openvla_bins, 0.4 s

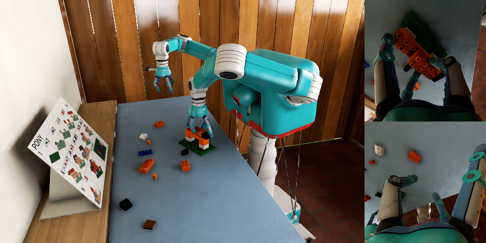R -96 -172 1423, 5 90 43, 89 -24 40, 45, tips 0 -29 123, 96 0 109, 0 29 123, -96 0 109. L 77 37 1213, 5 90 43, 78 -30 55, 25, tips 0 18 123, 77 0 122, 0 -20 123, -78 0 121. Base. Camera 651, -5 -90 -43

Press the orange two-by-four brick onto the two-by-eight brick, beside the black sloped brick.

128 128 128 128 128 128 91 128 128 128 128 128 128 128 128 128 128 128 128 128 134 131 128 128 128 20 128 128 128 128 128 128 128 128 128 128 128 128 128 128 128
